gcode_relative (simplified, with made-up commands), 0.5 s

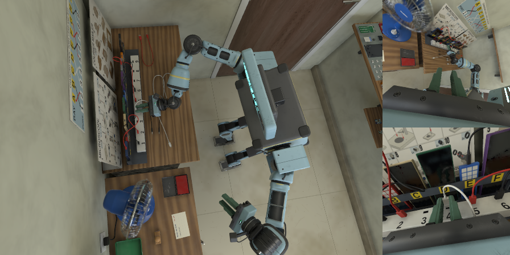R 693 -211 71, 95 -9 -29, -10 -100 0, 15. L 430 344 430, 39 -75 -53, -35 -66 67, 22. Base. Camera 669 304 1436, -17 -25 -95, -97 22 11

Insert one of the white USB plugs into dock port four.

T1 G91 G1 X0.4 Y0.4 Z-10.2 A0.0 B0.0 C0.0 S0.0
